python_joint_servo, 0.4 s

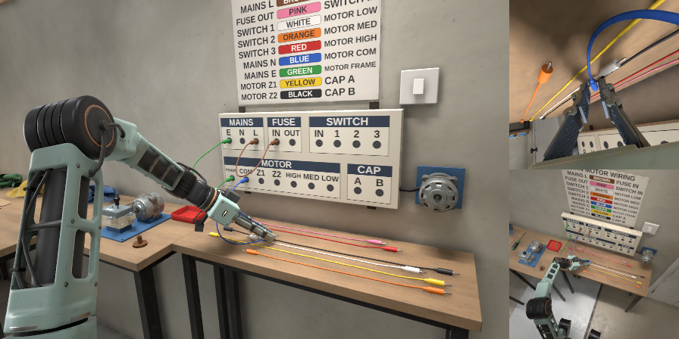R joints -39 26 -19 99 -54 48 103, 634 58 28, 56 -53 -64, 69 72 1, 18. Torso joints 89. Base. Camera -86 -352 412, 83 50 -23, 50 -86 -6
arm.servo_j([-0.684, 0.461, -0.325, 1.722, -0.949, 0.841, 1.800])
arm.gripper.move(0.018)
torso.move(0.089)
base.move(0.000, 0.000, 0.000)

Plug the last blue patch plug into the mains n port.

arm.servo_j([-0.682, 0.466, -0.325, 1.723, -0.949, 0.835, 1.802])
